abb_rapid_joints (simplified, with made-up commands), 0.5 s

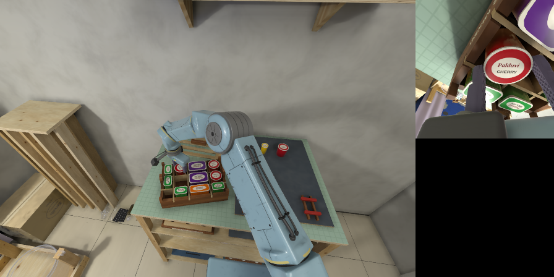R joints -30 57 22 75 -40 61 71, 529 415 84, 0 0 -100, -50 -87 0, 52. Torso joints 545. Camera 22 196 738, 73 10 -68, 13 -99 0
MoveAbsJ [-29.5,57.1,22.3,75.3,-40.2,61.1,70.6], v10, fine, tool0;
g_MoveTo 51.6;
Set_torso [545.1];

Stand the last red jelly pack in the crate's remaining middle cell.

MoveAbsJ [-29.6,57.1,22.3,75.2,-40.2,61.2,70.6], v10, fine, tool0;
g_MoveTo 63.6;
